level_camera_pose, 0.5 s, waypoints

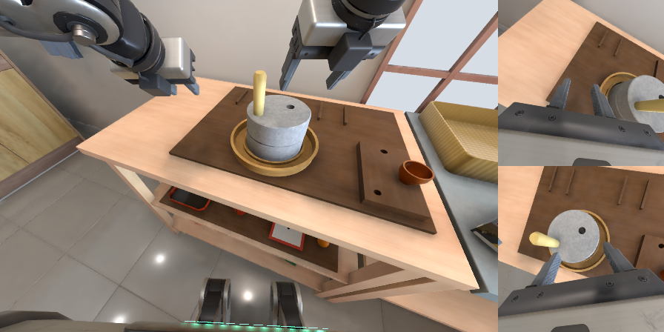R 107 123 312, -9 85 51, 99 3 13, 80. L -140 156 360, 7 71 70, 100 -3 -6, 40. Base. Camera 341, 0 75 66, 100 0 0
R527531328491585551599503513080 L465539340507571570600497494040 B500500500

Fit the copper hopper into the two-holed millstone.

R571550313511592537594502467080
